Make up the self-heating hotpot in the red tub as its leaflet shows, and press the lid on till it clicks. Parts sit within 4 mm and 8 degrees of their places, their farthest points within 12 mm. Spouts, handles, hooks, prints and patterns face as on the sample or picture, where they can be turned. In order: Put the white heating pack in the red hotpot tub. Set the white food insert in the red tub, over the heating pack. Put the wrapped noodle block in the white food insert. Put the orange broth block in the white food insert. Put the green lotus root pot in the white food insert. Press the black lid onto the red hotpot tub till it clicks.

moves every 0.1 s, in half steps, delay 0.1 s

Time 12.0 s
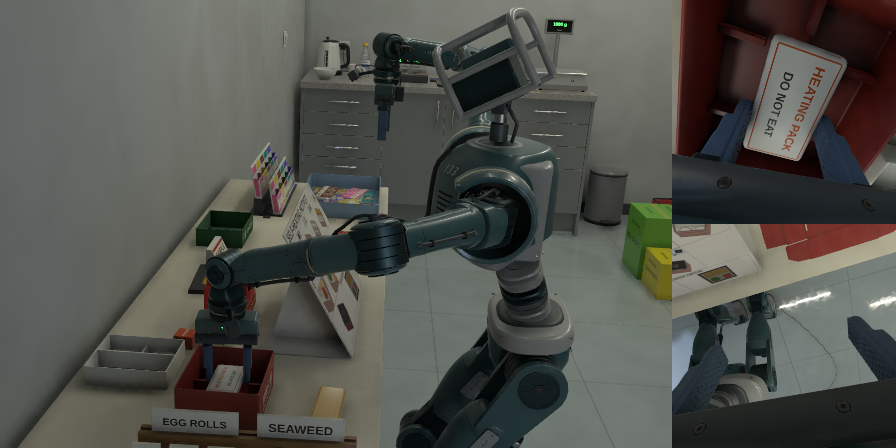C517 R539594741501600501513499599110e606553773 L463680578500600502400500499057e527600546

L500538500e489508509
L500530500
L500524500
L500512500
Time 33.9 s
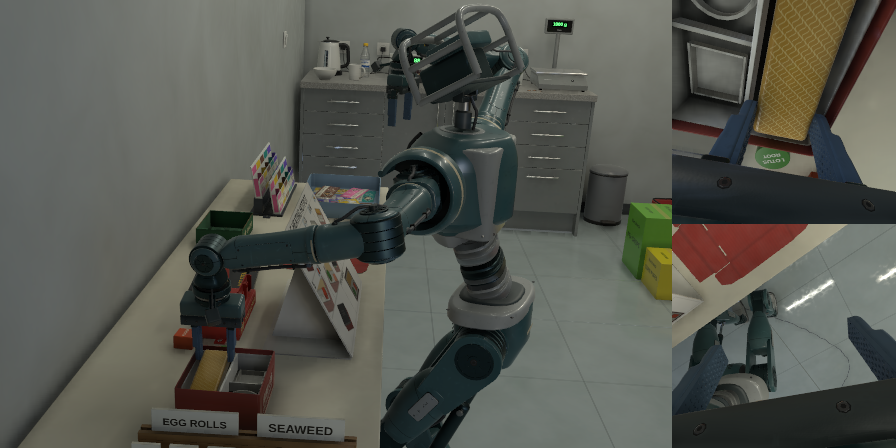C517 R553594787501600501541499591110e626553798 L455672588501599515400500506049e528602567

hold
hold
L500500500500500500510
L500500500500500500503
hold
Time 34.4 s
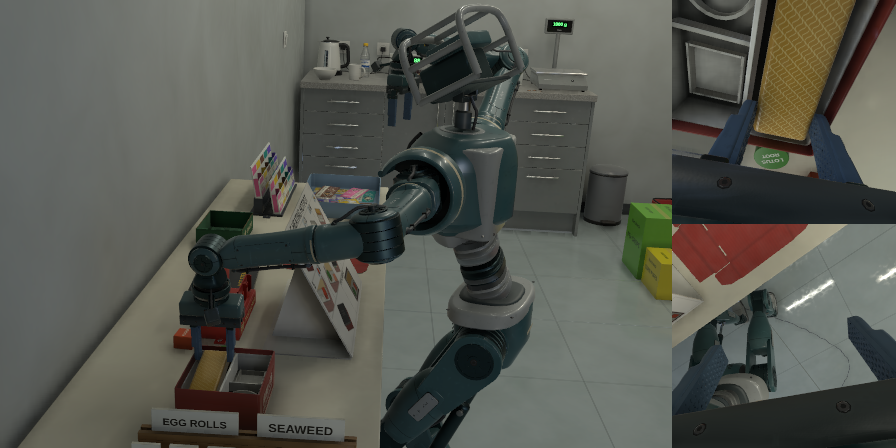C517 R553594787501600501541499591110e626553798 L455672588501599515400500506054e527602567

hold
hold
hold
L501482501
L500462503500504500500
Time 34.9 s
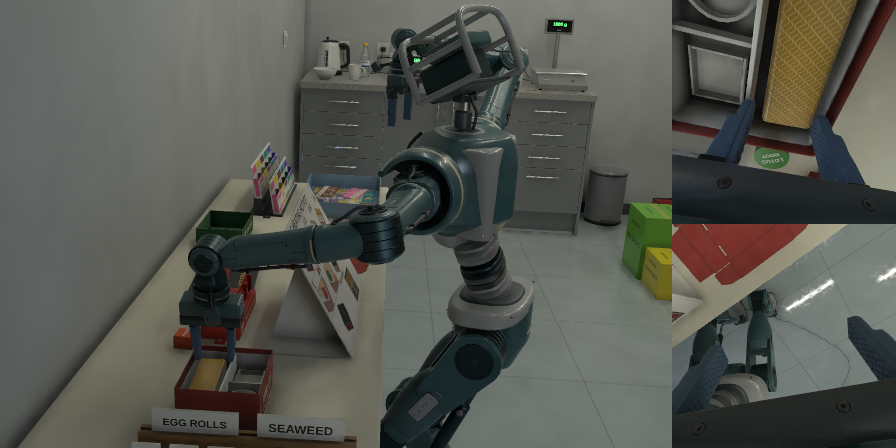C517 R553594787501600501541499591110e626553798 L455672588501599515400500506052e527602567

L497450508500510500500
L491452516500518500507
L484466530497532500500
L476480543496544501500
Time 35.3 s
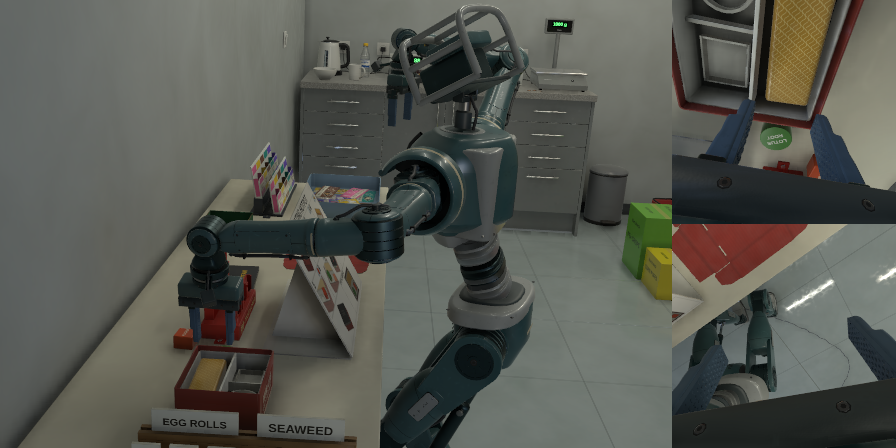C517 R553594787501600501541499591110e626553798 L454663590502599515401500514052e527601567

L473494554496552501500
L468504558496560501500
L468510560494562502500
L467510559496562504500
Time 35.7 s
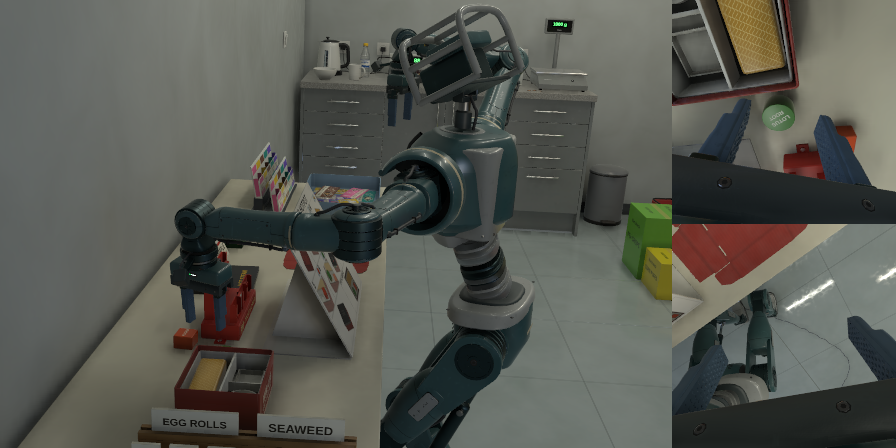C517 R553594787501600501541499591110e626553798 L449660601506599510414500550059e517603571

L467510562497562505500
L467510559497560505500
L465510560497562505500
L467510559497562505500e454502536
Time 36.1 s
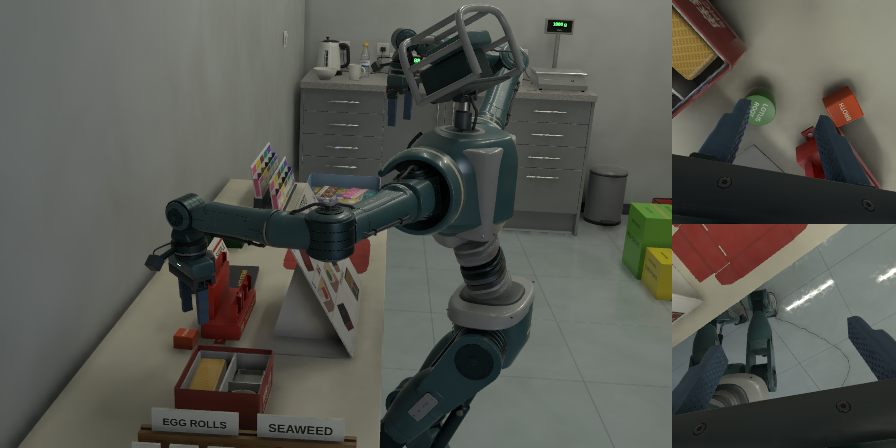C517 R553594787501600501541499591110e626553798 L441663614506600504446499584059e506605578

L468510560498562504500e457498536
L467510559500558506500
L470512554500552506500
L476516543501542504500
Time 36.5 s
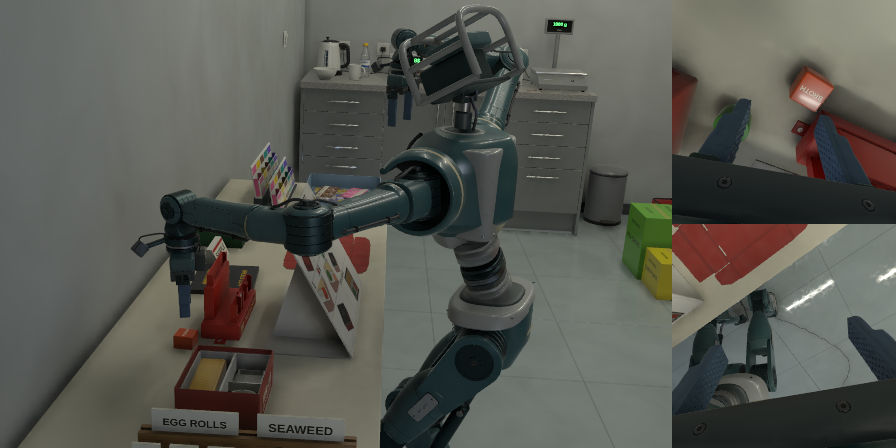C517 R553594787501600501541499591110e626553798 L434665627503600501489499599059e497606586

L484520527500528503500
L491520516500516503500
L497512508501508501500
hold
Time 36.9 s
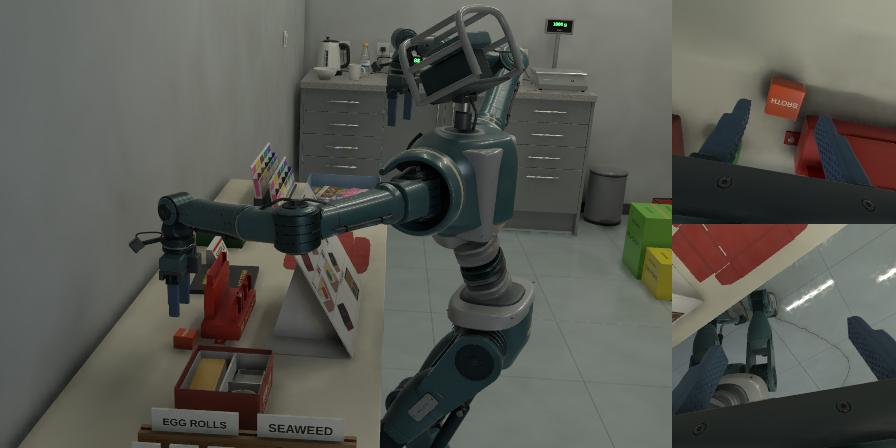C517 R553594787501600501541499591110e626553798 L430669634501600501512499599059e492608591

L501500499
hold
hold
hold
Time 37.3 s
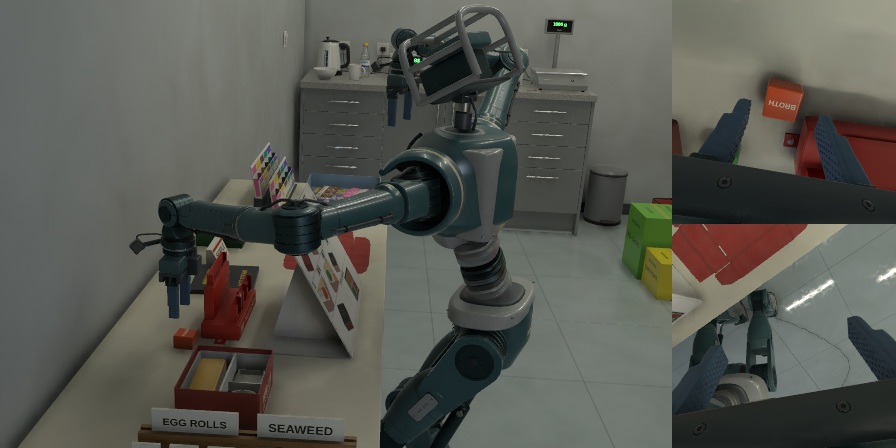C517 R553594787501600501541499591110e626553798 L430669634500600501514499599059e493608591

L500520500
L499540501
L499556501
L500560500
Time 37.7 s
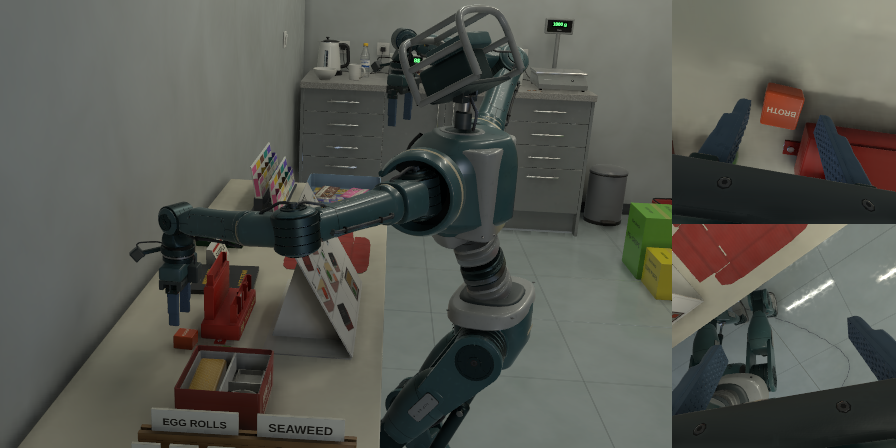C517 R553594787501600501541499591110e626553798 L430677634501600501513499599059e492610592

L501548499
L500530500499500501494
L500516500
L501508501
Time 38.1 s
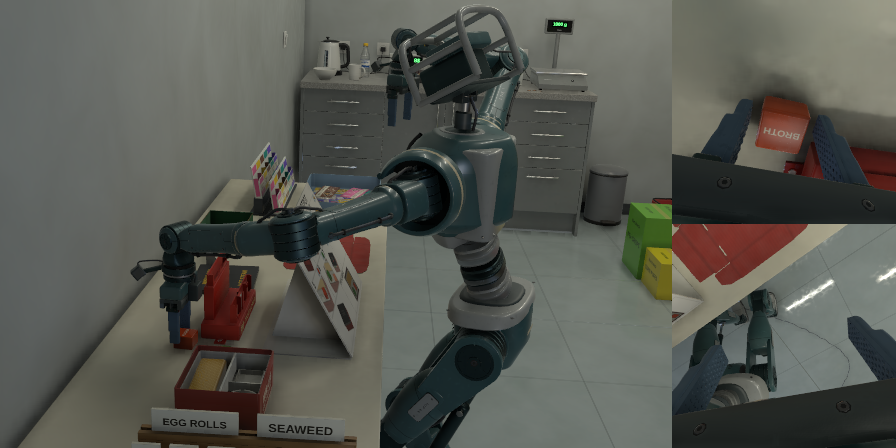C517 R553594787501600501541499591110e626553798 L430685634500600500513500599053e491612593

hold
L500500500
L500500500501500499484
hold
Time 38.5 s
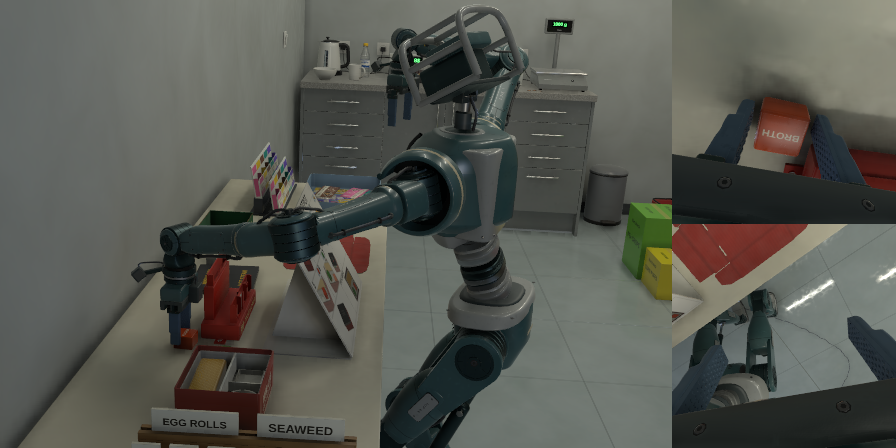C517 R553594787501600501541499591110e626553798 L430685634500600501513499599044e491612593

hold
hold
hold
L500500500500500500493
L500500500500500500504
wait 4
L500482500
L500460500
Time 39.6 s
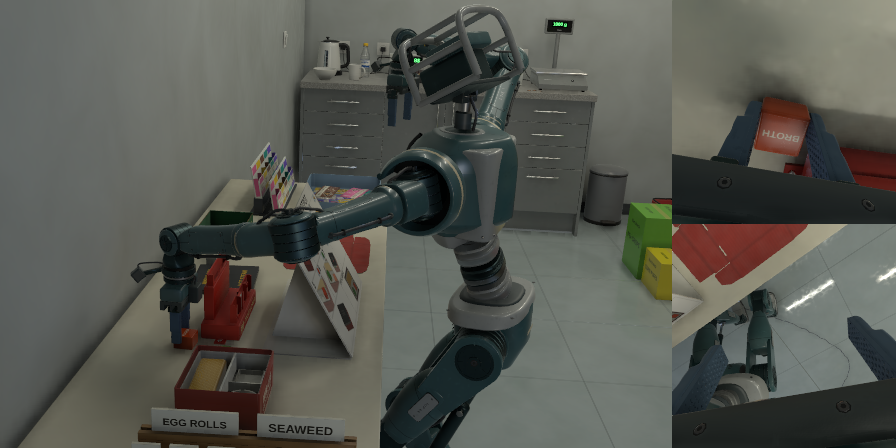C517 R553594787501600501541499591110e626553798 L430685634501600501513499599041e491612593

L501442499
L503434497500494500500
L509436489499480499500
L515444481499466499500
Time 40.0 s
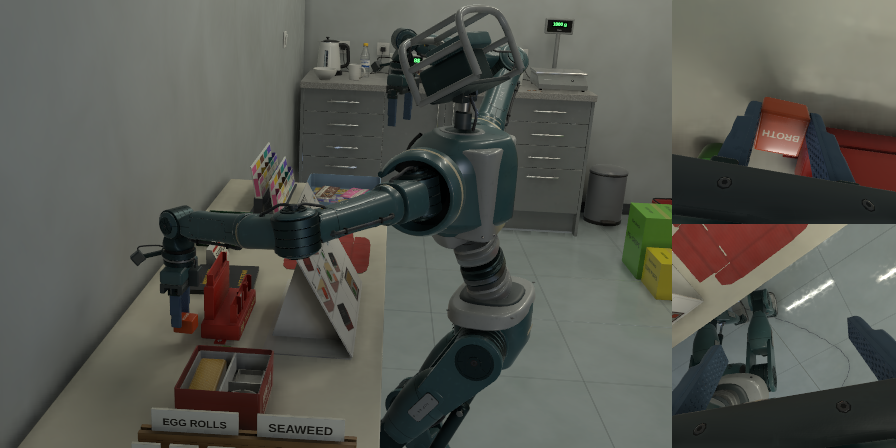C517 R553594787501600501541499591110e626553798 L431674634500600501511499599041e493609591

L524454473500452500500
L530464468500442500500
L530472465500434500500
L530482465500434500500
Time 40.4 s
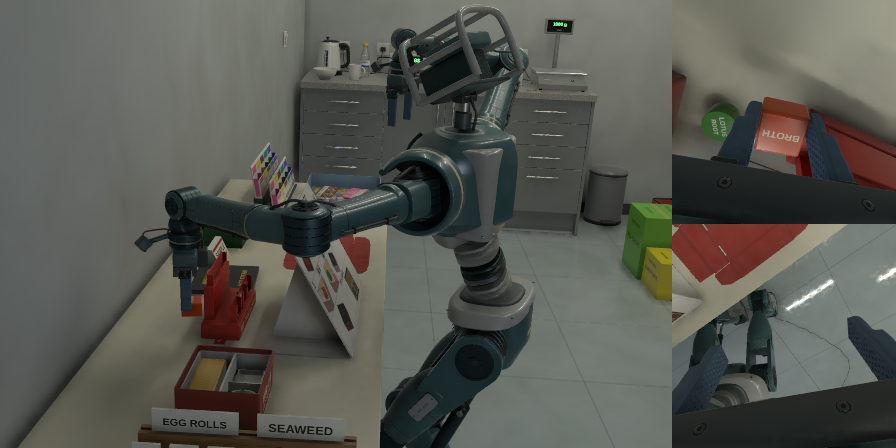C517 R553594787501600501541499591110e626553798 L436663628500600501477499597041e498606585

L532490464500432500500
L533494462500432500500
L533496462500432500500
L533496465501432499500
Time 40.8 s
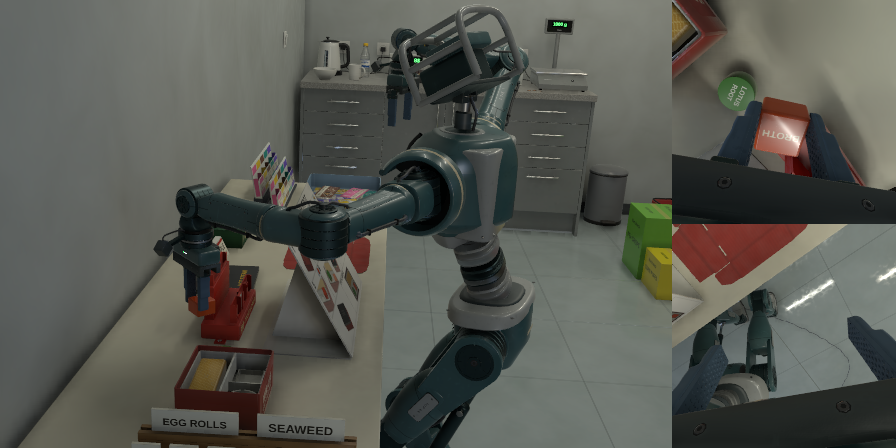C517 R553594787501600501541499591110e626553798 L442660620500600500433500574041e506605578

L533494465501434499500
L532494464500434500500
L532496464500434500500
L532496464499432499500
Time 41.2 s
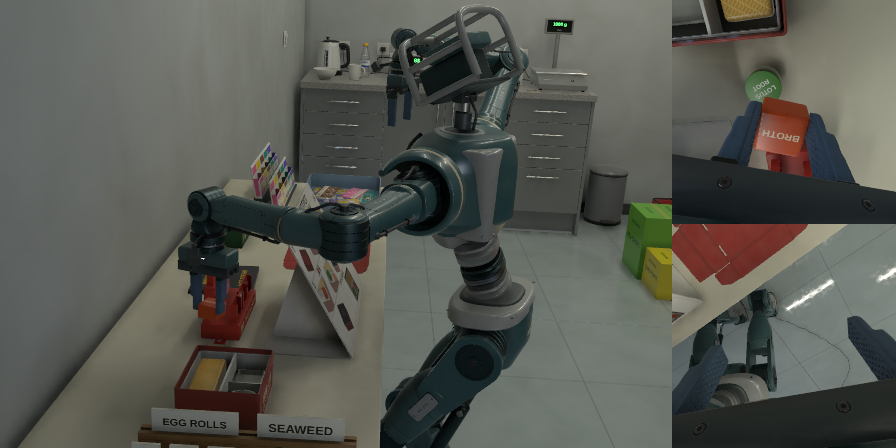C517 R553594787501600501541499591110e626553798 L451659611500600501403500526041e517603572

L532496464499432499500
L533498465500432500500
L533500465500434500500
L532500464500434500500e544498483
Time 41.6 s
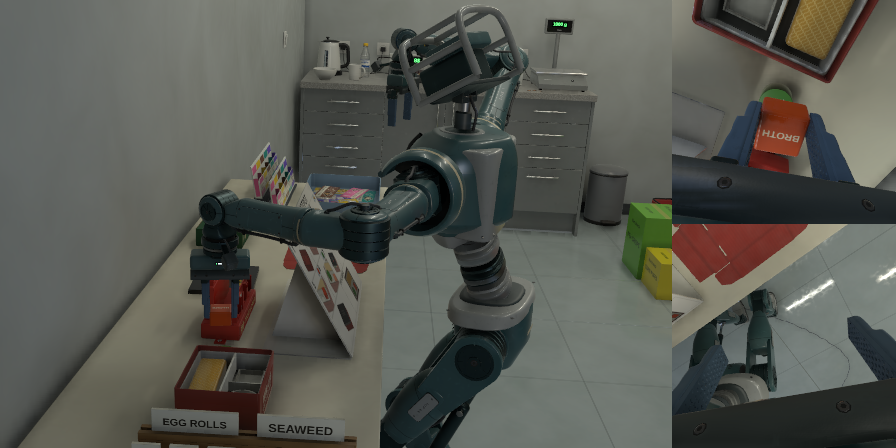C517 R553594787501600501541499591110e626553798 L457659604501600500402501481041e523602569

L532502464500434500500e542504484
L532502464500432500500e543500488
L532502464500432500500
L535502464500432500500
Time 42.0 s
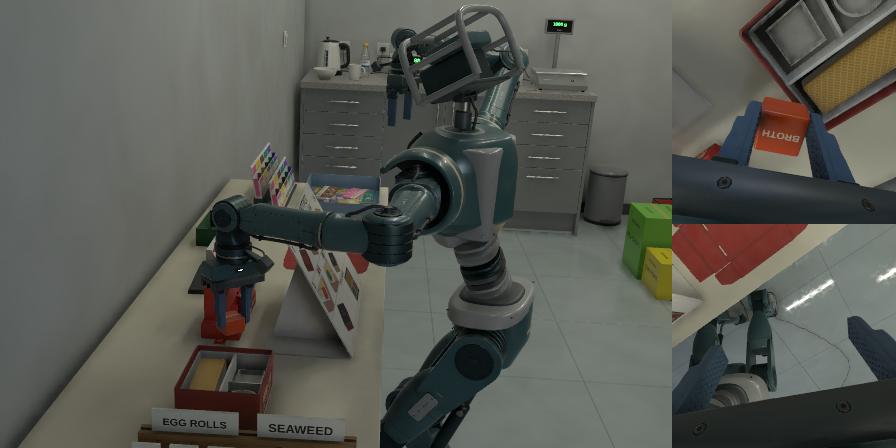C517 R553594787501600501541499591110e626553798 L464659596500600501423501436041e533602566

L532502464500434500500
L530502465500436500500
L529502469500442500500
L524502473500452500500e530500497
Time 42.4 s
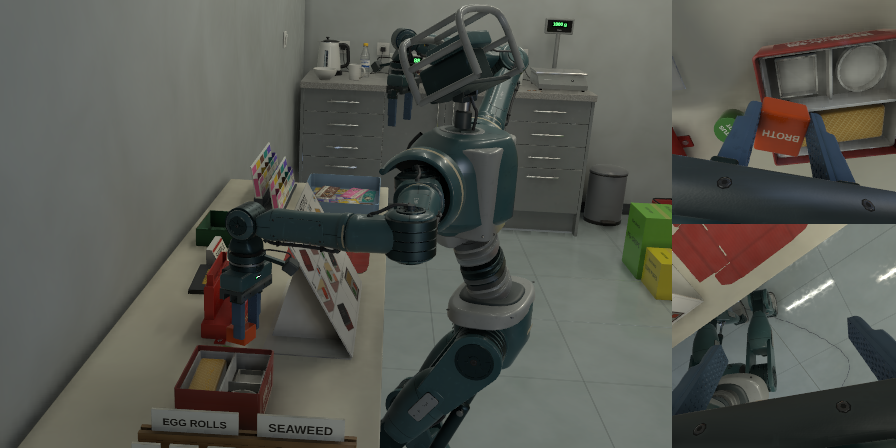C517 R553594787501600501541499591110e626553798 L471659588500600501464501407041e542600564

L517500483500466500500e520504498
L509500489500480500500
L503500495499490499500
L501500499
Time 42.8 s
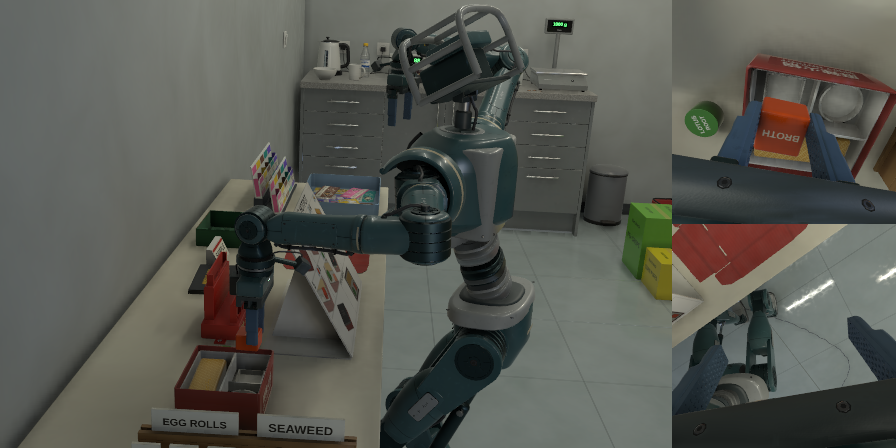C517 R553594787501600501541499591110e626553798 L475660584500600501490501400041e547600564

L500500500
hold
hold
hold
L501516501501498501500
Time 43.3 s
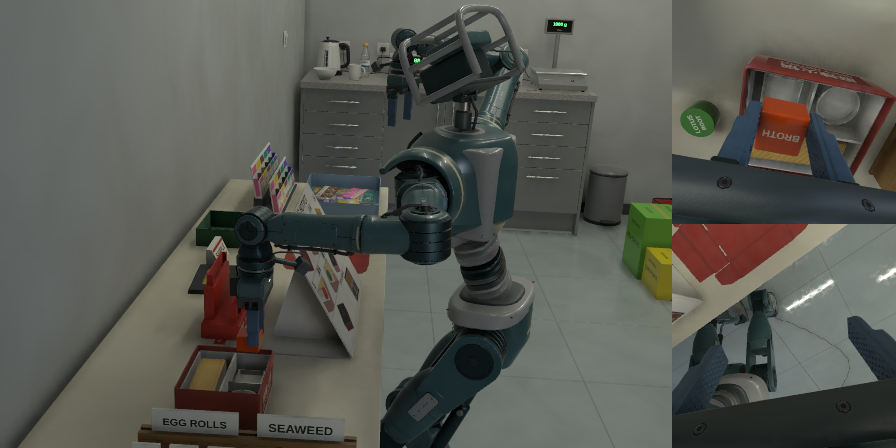C517 R553594787501600501541499591110e626553798 L475660584501600500492500400041e547600564

L501536501501496501500
L500552503
L500560503
L500554500
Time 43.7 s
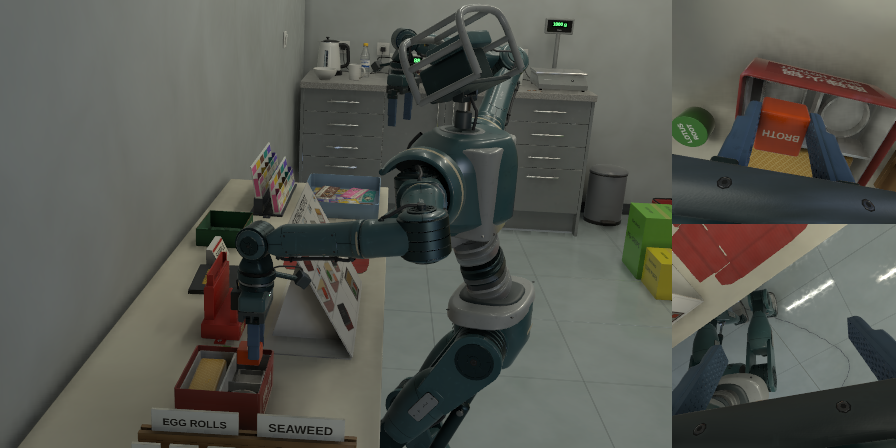C517 R553594787501600501541499591110e626553798 L475668584500600501494501400041e547599564

L500540500
L500526500e494510500
L500518500e497510500
L500510500e500502500
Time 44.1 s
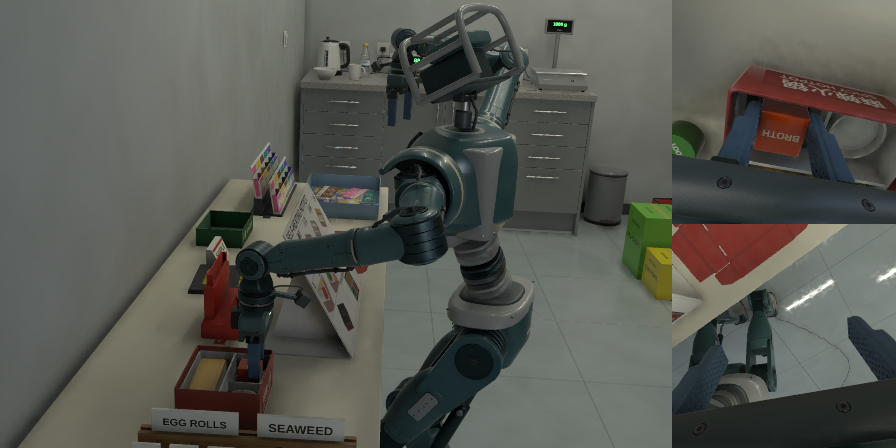C517 R553594787501600501541499591110e626553798 L475677584500600501494501400041e545600564

hold
hold
hold
L500500500500500500510
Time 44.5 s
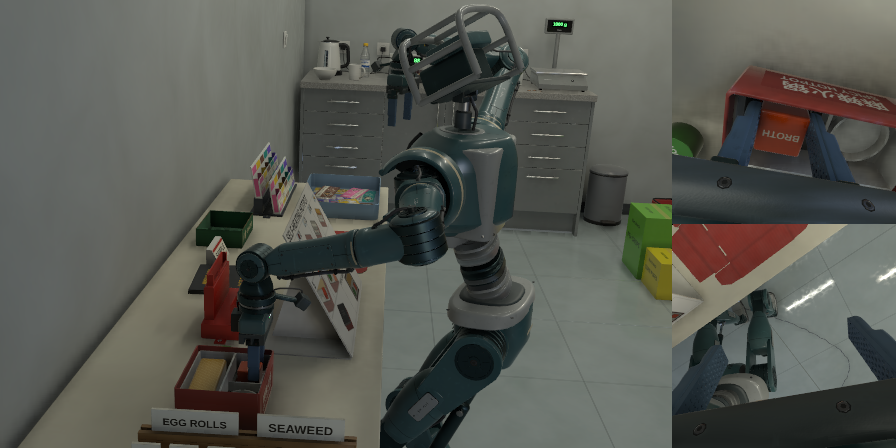C517 R553594787501600501541499591110e626553798 L475677584500600501494501400041e544600564

L500500500500500500507
hold
hold
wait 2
L500482500
